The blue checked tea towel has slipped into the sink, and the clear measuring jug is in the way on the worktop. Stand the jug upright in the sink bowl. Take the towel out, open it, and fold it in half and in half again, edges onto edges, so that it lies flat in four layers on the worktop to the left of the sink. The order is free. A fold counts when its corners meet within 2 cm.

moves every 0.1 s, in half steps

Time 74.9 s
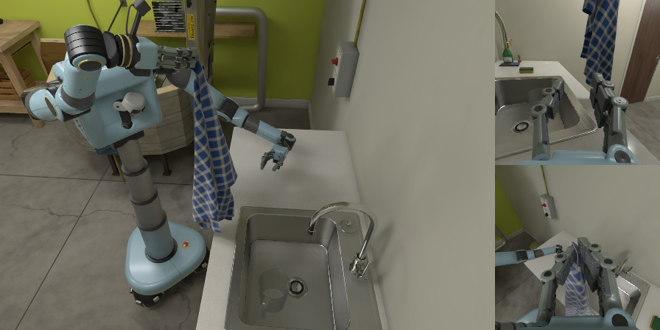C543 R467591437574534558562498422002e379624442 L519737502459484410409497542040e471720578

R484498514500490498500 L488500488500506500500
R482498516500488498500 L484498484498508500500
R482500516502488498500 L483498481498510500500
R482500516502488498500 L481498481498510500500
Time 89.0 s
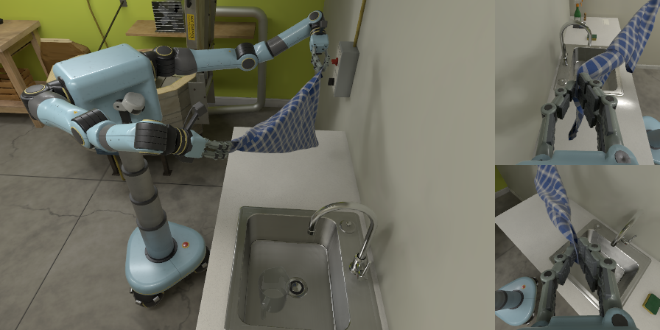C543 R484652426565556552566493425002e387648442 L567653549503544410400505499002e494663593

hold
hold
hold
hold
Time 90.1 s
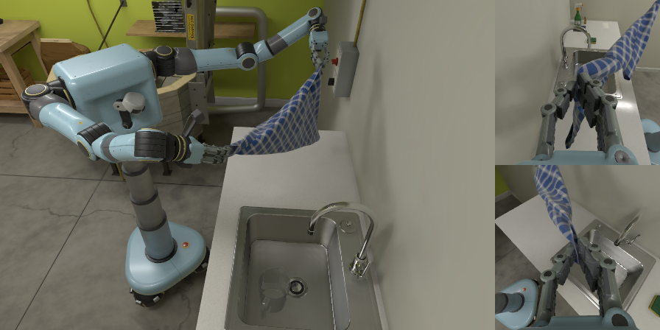C543 R482659427566553553565494425002e388659441 L566647547504542410400504498002e494662592

R478570509511500492500 L483442475496500501500
R478576513511500492500 L481440475496500501500
R478576515511500492500 L480436471494502501500
R478578513511502492500 L477434466494502501500
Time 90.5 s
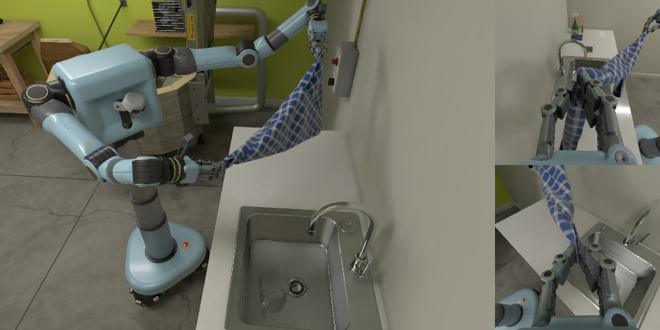C543 R478675430570544557564496424002e385684443 L562634541502539408400503499002e495657587

R478578511512502490500 L472436459494502501500
R478576511512502490500 L468438455
R478572513512504490500 L467438451496504499500
R480570513510504489500 L462440444498506502500
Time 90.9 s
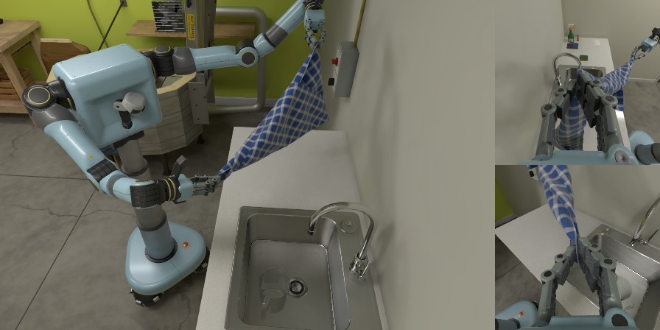C543 R473692432575533558562497421002e378703448 L555621531500537407400503501002e496653581

R480570511510504487500 L457442435498506502500
R480568509512504488500 L452444426498506500500
R480566509512504488500 L445446421500506500500
R482560510510504487500 L441446417500508502500
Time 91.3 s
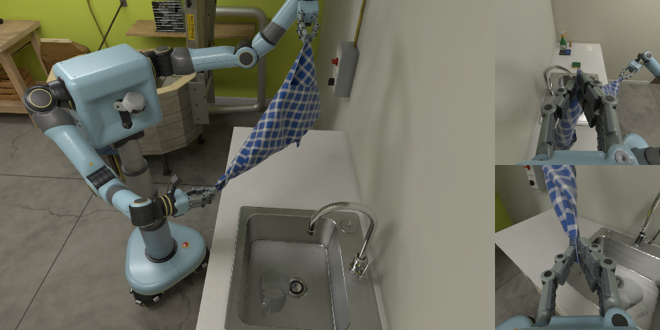C543 R469707435579521558559498419002e371716454 L544609515495538407400502506002e495649570

R482556510510504487500 L438450412500508502500
R484552510510504487500 L437456408500506500500
R487546508510504489500 L437460408502506500500
R489536506508504489500 L437466408502506500500
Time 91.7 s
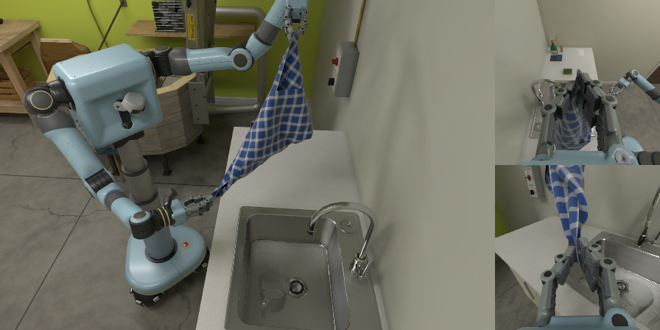C543 R466717436582509556557499418002e365724459 L531600494490539408401501511002e493645555

R491530505508504489500 L438470410502506500500
R491528505508502489500 L438472412502504500500
R491526505508502489500 L440474414502502500500
R493522503508504489500 L441478417502502500500
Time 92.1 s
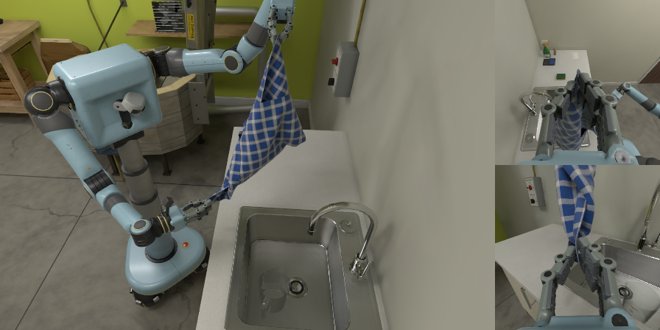C543 R465723437584499555555499416002e361728462 L518594475488541410401501514002e487641541

R493520503507502491500 L441478419
R493518503507502491500 L443480421
R495516503505502491500 L446482424
R495514503505502491500 L448484426
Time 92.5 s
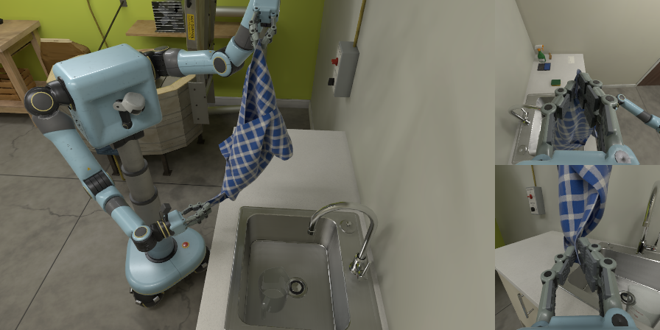C543 R464727438584490553553499415002e359729463 L506590457487541410401500514002e480637529

R495510503505500493500 L450486430
R497508504505500493500 L453490435
R498506502505500493500 L455492437
R498506502505502493500 L458494443
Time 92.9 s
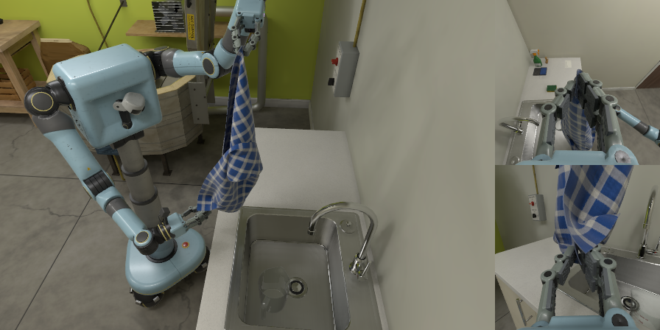C543 R463729438583483552553499415002e359730463 L496589442487541410401500514002e472634520

R498502502503502494500 L461494448
R500502502503500494500 L466496453
R500500502503500494500 L471498461498498500500
R500500500503500496500 L483498477
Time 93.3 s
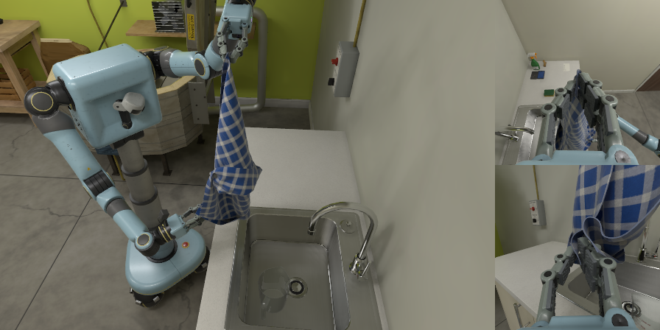C543 R463730438583478552553499415002e359729463 L489588433488541409401500513002e466633515

hold
hold
R500498502
hold
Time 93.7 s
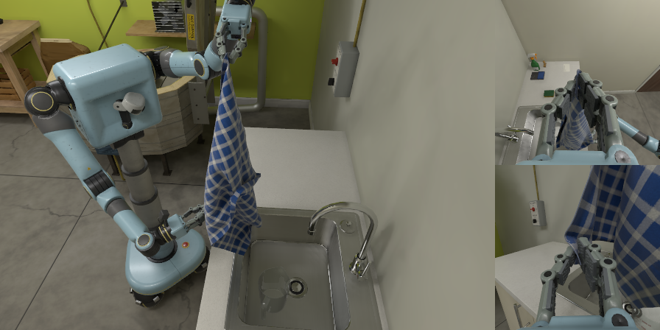C543 R463730438583478552553499415002e360729463 L489588433488540409401500513002e466633514

hold
hold
hold
hold
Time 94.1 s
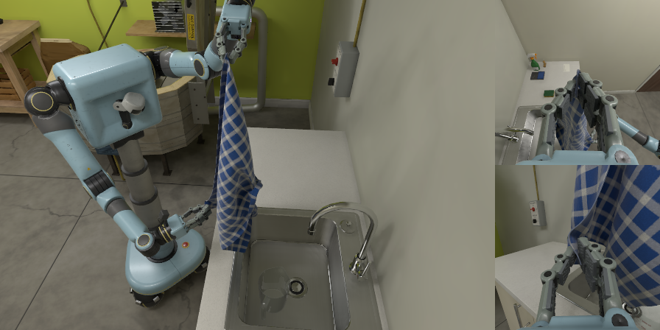C543 R463730438583478552553499415002e360729463 L489588433488541409401500514002e466633514

hold
hold
hold
hold
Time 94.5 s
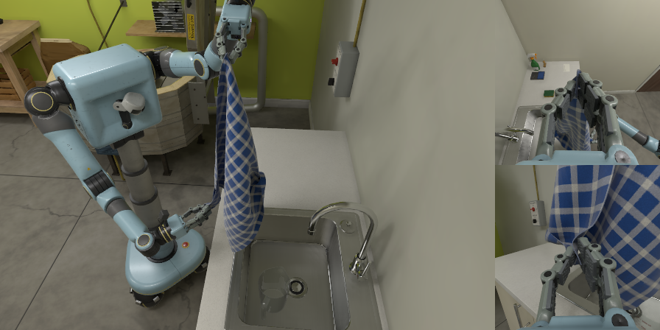C543 R463730438583478552553499415002e360729463 L489588433488541409401500514002e466633514

hold
hold
hold
hold
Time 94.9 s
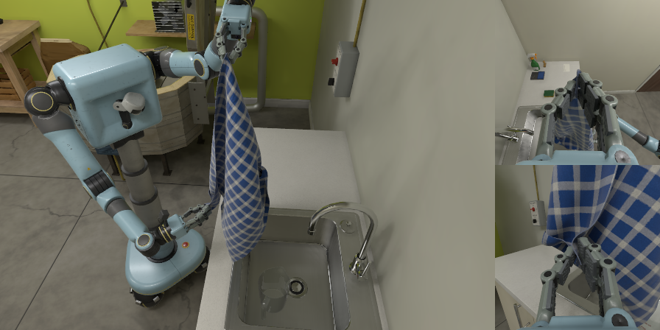C543 R463730438583478552553499415002e360729463 L489588433488541409401500514002e466633514

hold
hold
hold
hold
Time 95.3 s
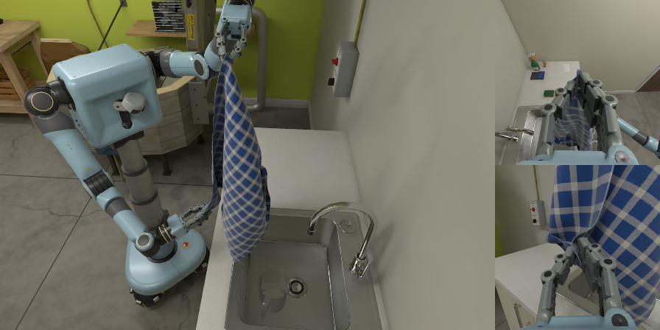C543 R463730438583478552553499415002e360729463 L489588433488541409401500514002e466633514

hold
hold
hold
hold
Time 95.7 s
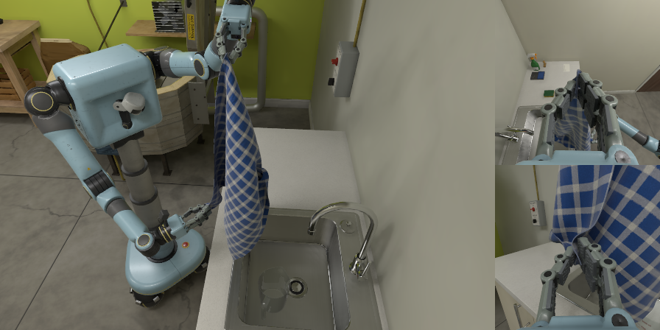C543 R463730438583478552553499415002e360729463 L489588433488541409401500514002e466633514

hold
hold
hold
hold
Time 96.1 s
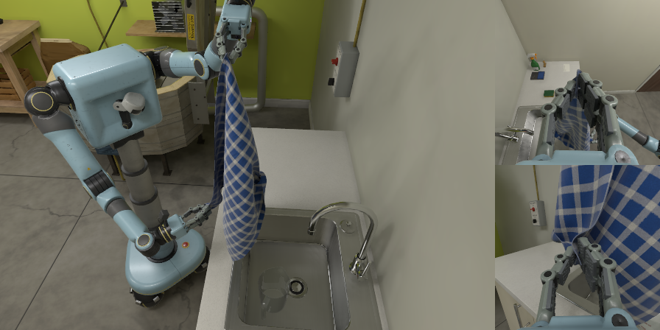C543 R463730438583478552553499415002e360729463 L489588433488541409401500514002e466633514

hold
hold
hold
hold
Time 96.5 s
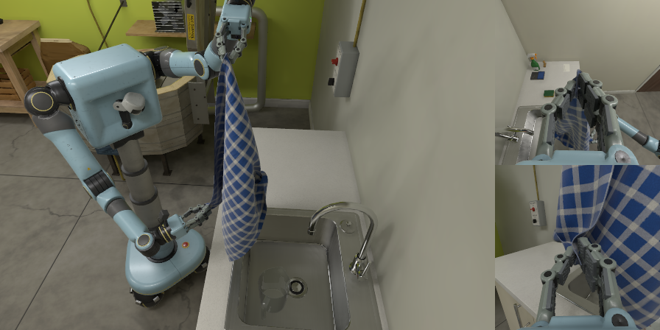C543 R463730438583478552553499415002e360729463 L489588433488541409401500514002e466633514

hold
hold
hold
hold
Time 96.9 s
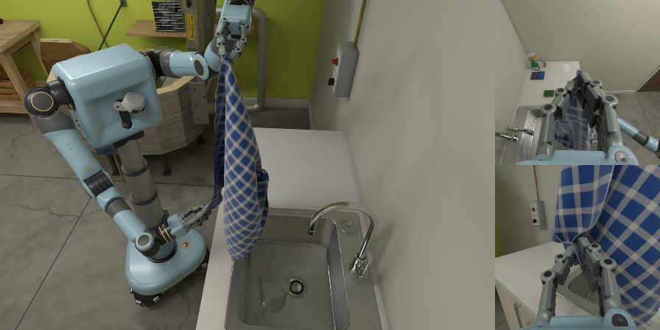C543 R463730438583478552553499415002e360729463 L489588433488541409401500514002e466633514

hold
hold
hold
hold
hold
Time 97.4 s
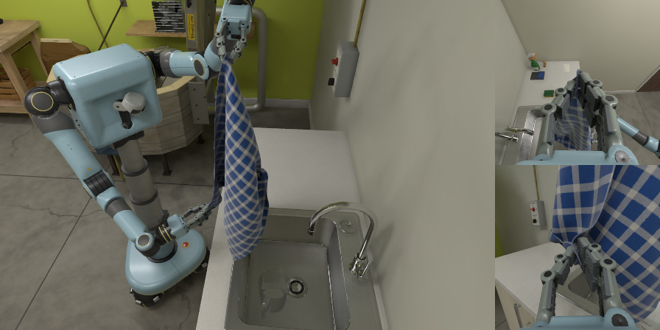C543 R463730438583478552553499415002e360729463 L489588433488541409401500514002e466633514

hold
hold
hold
hold
